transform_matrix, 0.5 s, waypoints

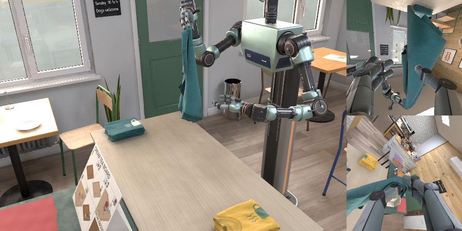R 571 5 739, 45 84 -30, 56 0 83, 0, tips 0 -5 146, 12 4 146, -12 6 149. L 463 138 374, 36 -93 -1, 93 36 -4, 45, tips 0 32 146, 12 -31 147, -12 -31 147. Base. Camera 1296 1444 1035, -36 -83 -43, -91 42 -4
right matrix: -0.697 0.558 0.451 0.571 0.541 -0.003 0.841 0.005 0.471 0.830 -0.300 0.739; gripper: 0.000; thumb: 0.000 -0.005 0.146; index: 0.012 0.004 0.146; middle: -0.012 0.006 0.149
left matrix: -0.043 0.931 0.362 0.463 -0.010 0.362 -0.932 0.138 -0.999 -0.044 -0.006 0.374; gripper: 0.045; thumb: 0.000 0.032 0.146; index: 0.012 -0.031 0.147; middle: -0.012 -0.031 0.147
base: 0.000 0.000 0.000

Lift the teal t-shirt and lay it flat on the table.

right matrix: -0.701 0.555 0.448 0.571 0.536 -0.006 0.845 0.007 0.472 0.832 -0.293 0.739; thumb: 0.000 0.022 0.130; index: 0.012 -0.014 0.137; middle: -0.012 -0.018 0.136
left matrix: 0.001 0.929 0.369 0.463 -0.002 0.369 -0.929 0.137 -1.000 0.000 0.002 0.380; thumb: 0.000 0.032 0.145
